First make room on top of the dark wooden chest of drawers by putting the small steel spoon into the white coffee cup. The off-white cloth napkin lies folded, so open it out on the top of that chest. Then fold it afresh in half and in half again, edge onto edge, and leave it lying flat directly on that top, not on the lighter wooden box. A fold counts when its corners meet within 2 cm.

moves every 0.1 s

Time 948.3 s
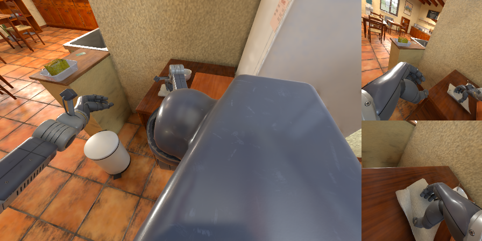C550 R480640431500600500467500594063t515509624i521586625m504588625r487586622l472587609e509614336 L423594355550550570579507439022t515472625i521434625m504435625r488434622l473432609e411555226

R500500498494502499500t501494500m499500501
R500499499492503498500
R500499500491503497500t500498500i500498500r500498500l500498500
R500499500491502497500t500511500i500494500m500497500r500495500l500495500
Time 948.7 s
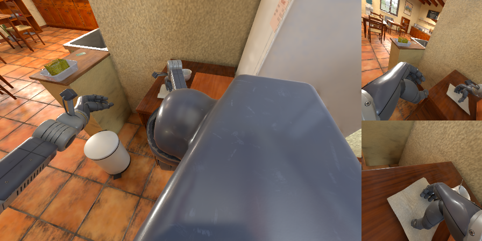C550 R480639431503599489470511595067t515504625i521585625m504588625r487585622l472586609e507609340 L423594355550550570579507439022t515472625i521434625m504435625r488434622l473432609e411556226

R501500499493502498500t501523499i500489500m500494500
R501500498495502499500t502531495i500486499m500492499
Rt500494500i500505501m500499501r500504500l501503500
Ri500510501m500502501
